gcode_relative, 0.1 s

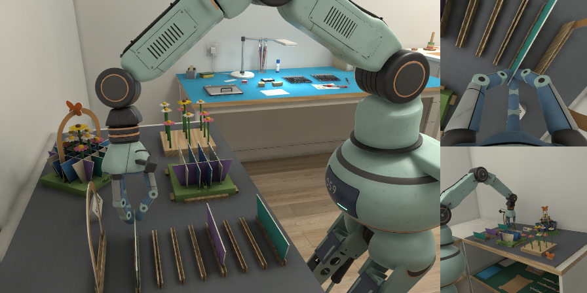R 584 84 68, 0 26 -97, 100 -1 0, 3, tips 0 -12 147, 8 4 147, -6 4 147. Base. Camera 558 696 486, -22 -88 -41, -97 24 0

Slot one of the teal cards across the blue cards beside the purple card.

G91 G1 X0.0 Y0.0 Z0.0 A0.0 B0.0 C0.0 S5.1
M100 (thumb) 0.0 8.1 -5.8
M100 (index) -10.1 -6.0 -9.0
M100 (middle) 9.9 -6.2 -9.2
